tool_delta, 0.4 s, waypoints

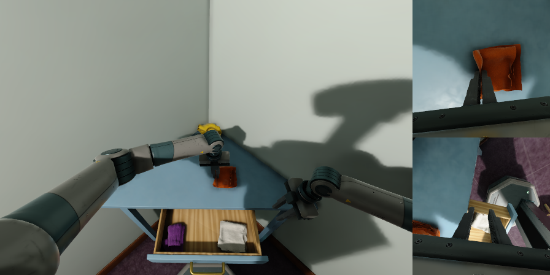R 285 724 239, -24 97 -1, 7 0 -100, 35. L 46 775 432, 9 100 0, 100 -9 -2, 5. Base. Head 0 49. Camera 1596, 0 75 66, 100 0 0

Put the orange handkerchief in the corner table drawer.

R500500499500500500500 L491467494499502448501 B500500500
